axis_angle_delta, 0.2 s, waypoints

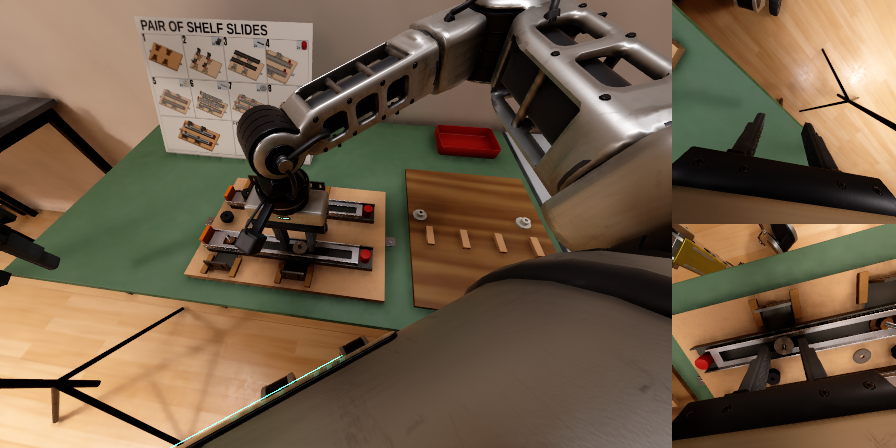R 328 -57 36, 0 0 -100, 54 84 0, 39. L 433 339 77, 0 0 -100, 0 100 0, 52. Base. Head -25 54. Camera 106 -31 392, 53 -24 -81, -42 -91 0

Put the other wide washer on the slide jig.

right position: 0.0 0.0 -0.9; rotation: 0.62 -0.54 -0.57 0.1
base: 0.0 0.0 0.0
head: 0.1 -0.1
